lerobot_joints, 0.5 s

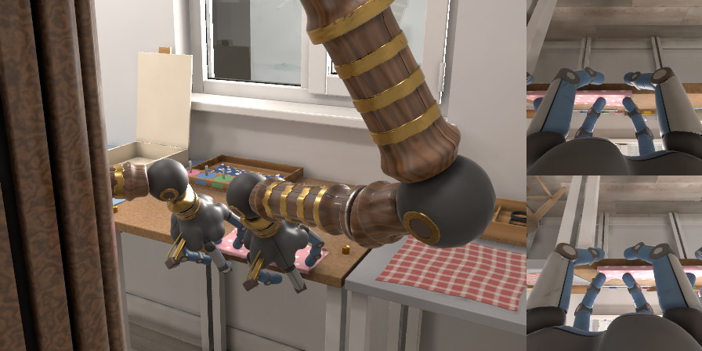R joints 67 35 -134 105 -14 -69 34, 539 -76 5, 62 0 -78, 55 71 44, 55, tips 0 -37 179, 38 0 178, 0 38 179, -38 0 179. L joints -72 -23 30 106 -19 -60 8, 537 107 5, 62 1 -78, -56 71 -44, 56, tips 0 38 179, 38 0 179, 0 -38 179, -37 0 179. Torso joints 502. Base. Camera -431 -568 560, 82 48 -30, 50 -87 0
{"right_j1.pos": 66.8, "right_j2.pos": 34.8, "right_j3.pos": -134.1, "right_j4.pos": 104.9, "right_j5.pos": -13.7, "right_j6.pos": -68.7, "right_j7.pos": 33.8, "right_grip.pos": 28, "right_thumb_x.pos": 0.0, "right_thumb_y.pos": -37.4, "right_thumb_z.pos": 179.0, "right_index_x.pos": 38.0, "right_index_y.pos": -0.5, "right_index_z.pos": 178.5, "right_middle_x.pos": -0.1, "right_middle_y.pos": 37.6, "right_middle_z.pos": 179.0, "right_ring_x.pos": -38.0, "right_ring_y.pos": 0.0, "right_ring_z.pos": 178.6, "left_j1.pos": -72.2, "left_j2.pos": -22.9, "left_j3.pos": 30.1, "left_j4.pos": 106.4, "left_j5.pos": -18.6, "left_j6.pos": -60.1, "left_j7.pos": 7.7, "left_grip.pos": 29, "left_thumb_x.pos": 0.0, "left_thumb_y.pos": 38.0, "left_thumb_z.pos": 179.0, "left_index_x.pos": 37.8, "left_index_y.pos": 0.0, "left_index_z.pos": 178.8, "left_middle_x.pos": 0.3, "left_middle_y.pos": -37.5, "left_middle_z.pos": 178.8, "left_ring_x.pos": -37.2, "left_ring_y.pos": 0.2, "left_ring_z.pos": 179.4, "t1.pos": 501.9, "forward.pos": 0.0, "left.pos": 0.0, "turn_left.pos": 0.0}

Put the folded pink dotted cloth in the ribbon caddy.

{"right_j1.pos": 67.1, "right_j2.pos": 34.5, "right_j3.pos": -135.2, "right_j4.pos": 104.2, "right_j5.pos": -16.4, "right_j6.pos": -68.0, "right_j7.pos": 35.5, "right_grip.pos": 28, "right_thumb_x.pos": 0.0, "right_thumb_y.pos": -37.5, "right_thumb_z.pos": 179.0, "right_index_x.pos": 38.1, "right_index_y.pos": -0.5, "right_index_z.pos": 178.5, "right_middle_x.pos": -0.1, "right_middle_y.pos": 38.1, "right_middle_z.pos": 178.6, "right_ring_x.pos": -38.1, "right_ring_y.pos": 0.0, "right_ring_z.pos": 178.5, "left_j1.pos": -71.8, "left_j2.pos": -23.3, "left_j3.pos": 29.0, "left_j4.pos": 105.7, "left_j5.pos": -21.0, "left_j6.pos": -58.2, "left_j7.pos": 9.8, "left_grip.pos": 29, "left_thumb_x.pos": 0.0, "left_thumb_y.pos": 38.0, "left_thumb_z.pos": 178.9, "left_index_x.pos": 38.1, "left_index_y.pos": 0.3, "left_index_z.pos": 179.2, "left_middle_x.pos": 0.3, "left_middle_y.pos": -37.6, "left_middle_z.pos": 178.8, "left_ring_x.pos": -37.3, "left_ring_y.pos": 0.3, "left_ring_z.pos": 179.4, "t1.pos": 502.0, "forward.pos": 0.1, "left.pos": 0.1, "turn_left.pos": 0.0}
